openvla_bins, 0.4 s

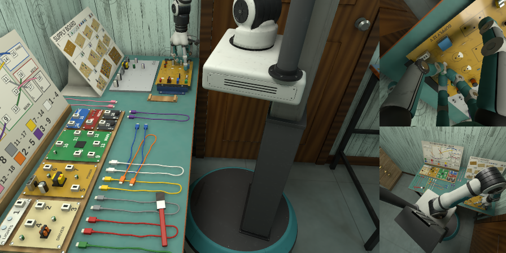R -43 -335 1418, -2 79 61, -100 -6 4, 7, tips 0 -11 146, 90 -29 145, 7 10 146, -7 10 146, -98 -32 141. Base. Camera 1461, 1 -78 -62

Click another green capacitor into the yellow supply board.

128 131 131 128 128 128 0 128 128 128 128 128 128 128 128 128 128 128 128 128 128 128 128 128 128
